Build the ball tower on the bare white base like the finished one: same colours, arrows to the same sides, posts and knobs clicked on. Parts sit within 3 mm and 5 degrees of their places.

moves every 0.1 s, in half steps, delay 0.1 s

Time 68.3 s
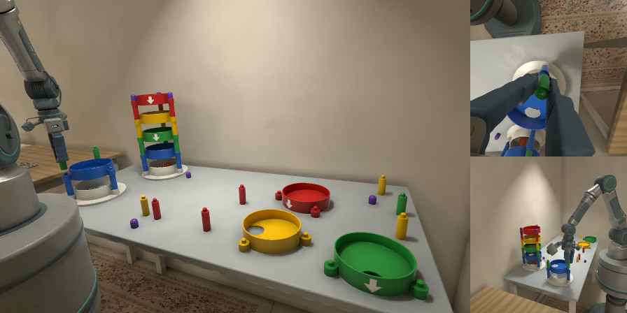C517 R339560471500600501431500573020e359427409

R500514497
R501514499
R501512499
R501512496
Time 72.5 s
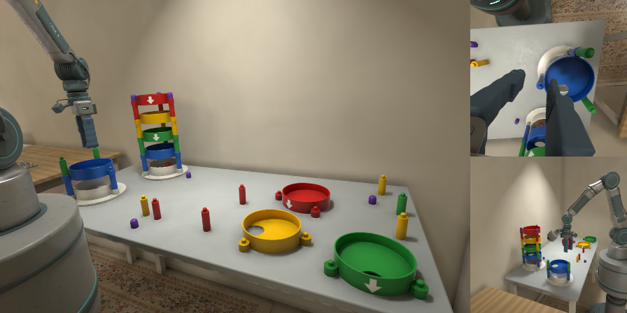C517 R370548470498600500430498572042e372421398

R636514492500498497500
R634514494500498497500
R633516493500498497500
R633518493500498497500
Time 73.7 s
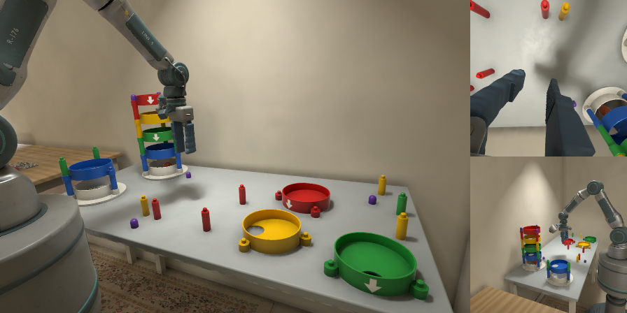C517 R452558467498600500426498568042e407433410

R630530495500496497500
R629534494
R628538494500498497500
R623540496500498497500
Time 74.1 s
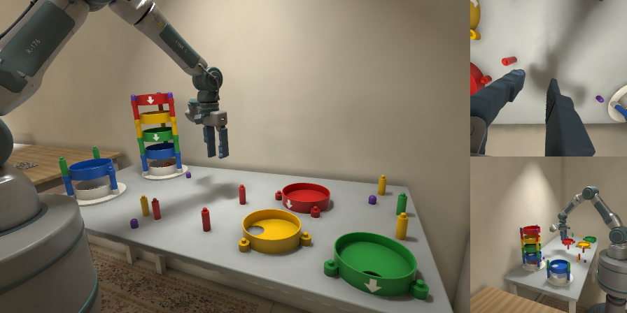C517 R479563466498600500425499566042e423443413

R615544495
R599546497500498497500
R568544498
R537536499
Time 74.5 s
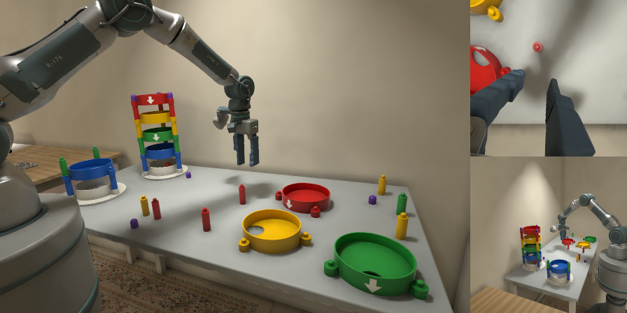C517 R503572465498600500424499565042e438458416

R513522502
R501508501
hold
hold
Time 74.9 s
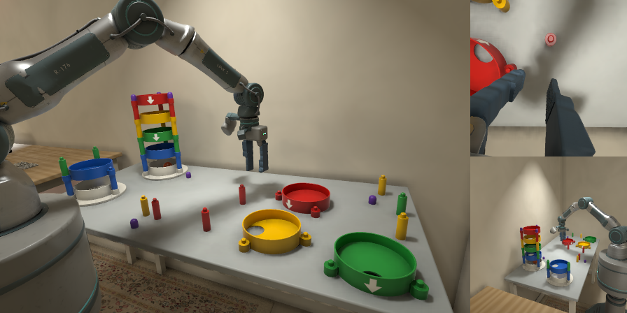C517 R508577465499600500424499565042e442464417

hold
hold
B500497500
B500491500
B500481500
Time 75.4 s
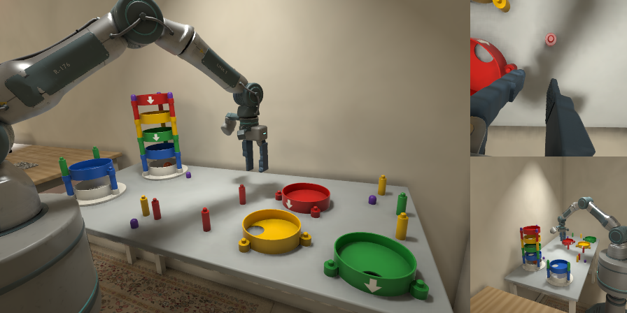C517 R509577464499600500424499565042e442463417

B500471500
B500462500
B500454500
B500447500
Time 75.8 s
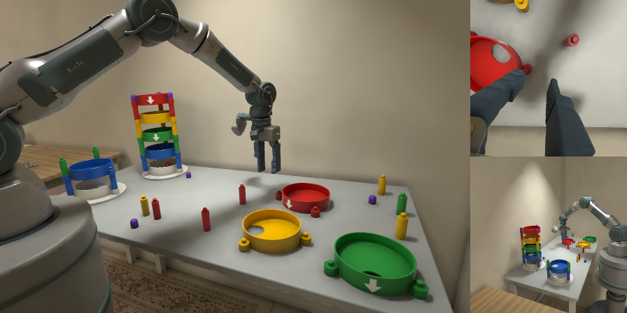C517 R520577459499600500424500565042e452463412

B500440500
B499435500
B499431500
B500428500
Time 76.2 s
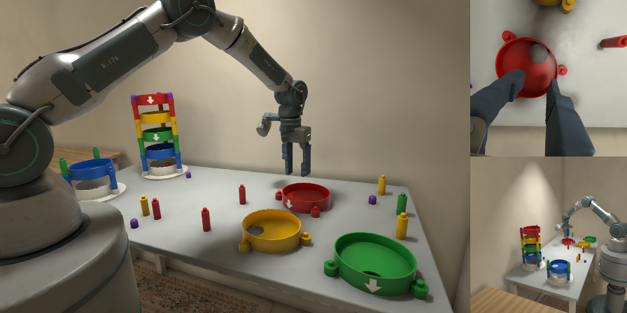C517 R543577448499600500424499565042e474463401

B500427500
B500427500
B500429501
B500432500
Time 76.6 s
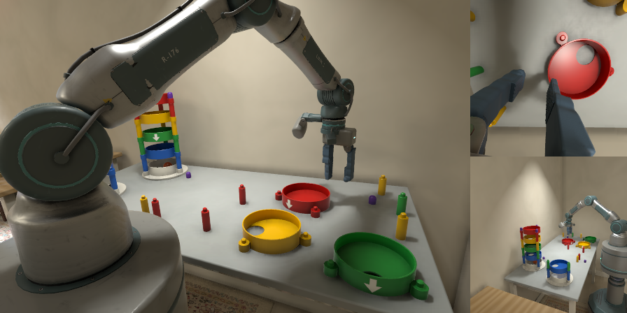C517 R571577435499600500424499565042e499462389

B500436500
B500441500
B500447500
B499455500
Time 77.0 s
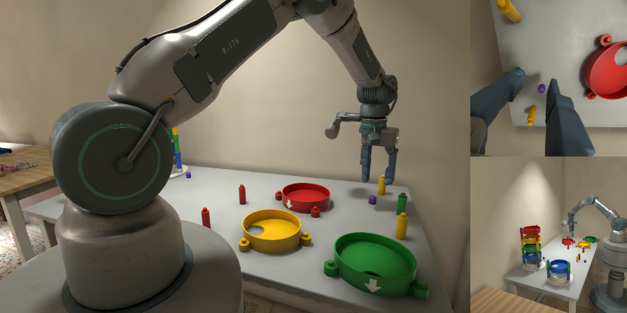C517 R594577424499600500424499565042e523461378

B499464500
B500473500
B500482500
hold
